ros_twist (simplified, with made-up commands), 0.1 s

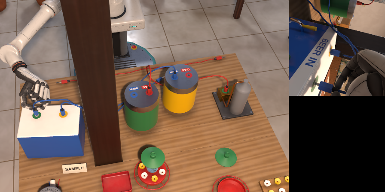R 834 -452 255, 88 -23 -41, 27 96 4, 0, tips 24 52 155, 26 80 157, 9 62 105, -14 57 94, -30 55 85. Base. Camera 1821 -163 1563, -59 13 -79, 19 98 1

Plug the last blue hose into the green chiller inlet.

twist: {linear: {x: 0.005, y: -0.004, z: -0.026}, angular: {x: 0.00, y: 0.00, z: 0.00}}
gripper: {position: 0.001}
thumb: {thumb_x: 0.008, thumb_y: 0.080, thumb_z: -0.029}
index: {index_x: 0.021, index_y: -0.074, index_z: -0.036}
middle: {middle_x: 0.001, middle_y: -0.001, middle_z: -0.023}
ring: {ring_x: 0.000, ring_y: 0.000, ring_z: -0.021}
little: {little_x: 0.006, little_y: 0.009, little_z: -0.021}
cmd_vel: {linear: {x: 0.000, y: 0.000}, angular: {z: 0.00}}
